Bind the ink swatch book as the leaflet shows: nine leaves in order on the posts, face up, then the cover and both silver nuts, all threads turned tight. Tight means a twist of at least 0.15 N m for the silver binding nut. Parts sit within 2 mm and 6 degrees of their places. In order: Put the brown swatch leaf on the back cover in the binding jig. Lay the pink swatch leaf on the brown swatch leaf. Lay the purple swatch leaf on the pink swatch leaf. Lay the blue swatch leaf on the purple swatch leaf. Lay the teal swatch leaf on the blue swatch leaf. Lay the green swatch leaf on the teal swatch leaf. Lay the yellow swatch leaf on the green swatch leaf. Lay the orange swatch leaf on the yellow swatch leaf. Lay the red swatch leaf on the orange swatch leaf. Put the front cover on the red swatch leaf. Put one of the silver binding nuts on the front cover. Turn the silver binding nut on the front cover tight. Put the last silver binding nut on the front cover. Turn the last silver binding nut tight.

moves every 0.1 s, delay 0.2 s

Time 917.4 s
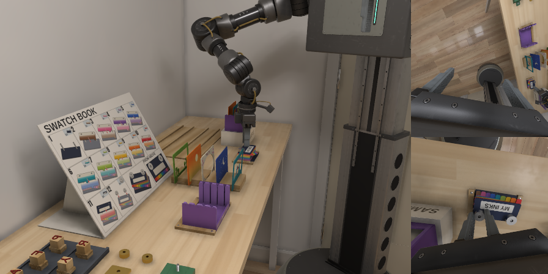C518 R538617586500600500504500400022e501517625 L588509432500600500439500579110e648431448

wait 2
R500500500500509500500
R500500500500519500500
R500500500500536500500
R500500500500550500500e501503503
R500500500500557500500
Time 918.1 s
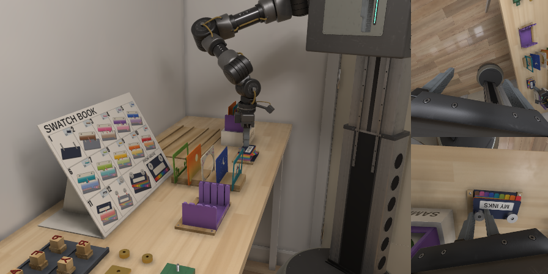C518 R538617586500600500496500400022e501518626 L588509432500600500439500579110e648431448

R500500500500559500500
R500500500500560500500
R500500500500560500500e502504503
R500500500500560501500
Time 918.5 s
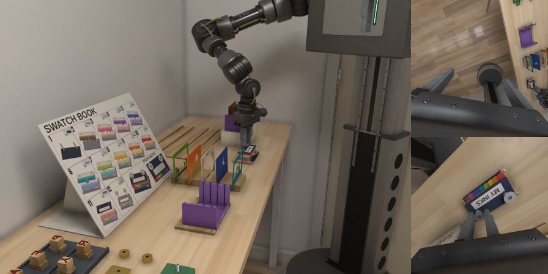C518 R538617586500600500434500425022e501520627 L588509432500600500439500579110e648431448

R500500500500560501500
R500500500500559500500
R500500500500560500500
R500500500500559500500e502503501
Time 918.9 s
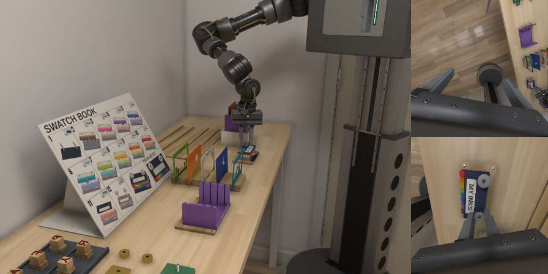C518 R538617586500600500401500510022e502522629 L588509432500600500439500579110e648431448

R501500500500560500500
R500500500500559500500
R500500500501560500500
R500500500501560500500
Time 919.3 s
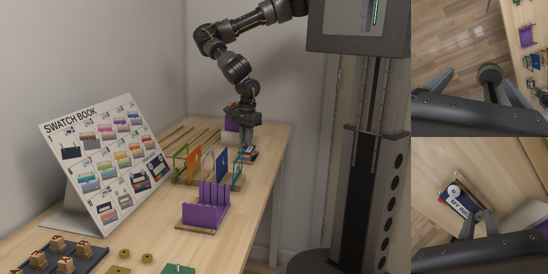C518 R538617586500600500433500574022e503523631 L588509432500600500439500579110e648431448

R501500500500559500500
R500500500500560501500e502503501
R500500500501556501500
R500500500501536500500
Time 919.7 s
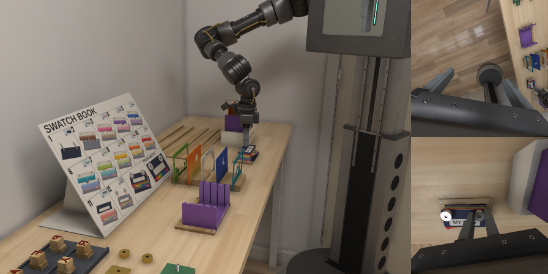C518 R538617586500600500521500598022e504526633 L588509432500600500439500579110e648431448

R500500500500514500510
R500500500500502500508
hold
hold
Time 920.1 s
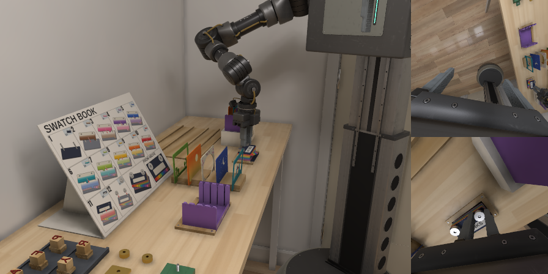C518 R538617586500600500568500574022e505527633 L588509432500600500439500579110e648431448

hold
hold
R500500500500496500500
R500500500500476500500
